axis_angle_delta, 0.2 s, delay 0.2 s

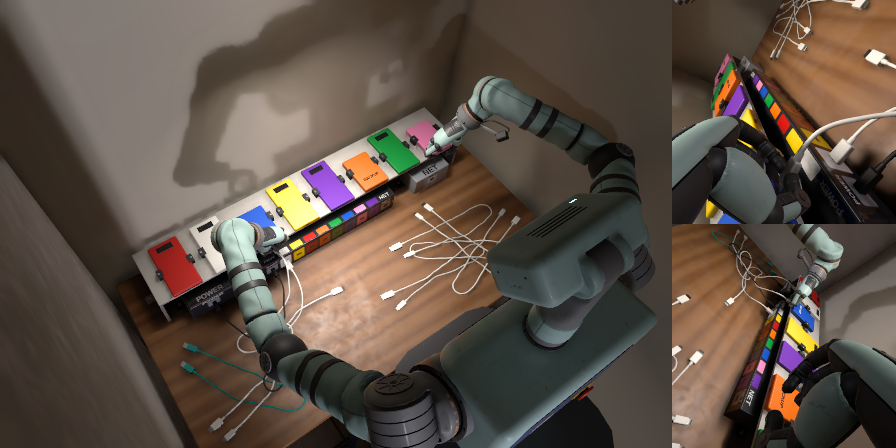R 497 -267 1043, 9 -2 -100, 26 97 1, 11, tips 14 22 90, 14 56 91, 5 37 63. L 577 166 896, 20 -1 -98, -1 100 -1, 0, tips 19 -31 89, 15 -49 92, 5 -38 52. Base. Camera -61 446 2074, 44 -32 -84, -56 -83 2

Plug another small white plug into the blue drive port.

right position: 0.2 0.0 -0.1; rotation: -0.23 0.97 -0.01 0.1; gripper: 1.1; thumb: 0.0 0.0 0.0; index: 0.0 0.0 0.0; middle: 0.0 0.0 0.0
left position: -0.3 0.2 0.0; rotation: 0.99 0.12 0.04 0.5; thumb: -0.5 -1.1 -0.6; index: 0.3 1.6 -1.1; middle: 0.0 0.0 0.0
base: 0.0 0.0 0.0
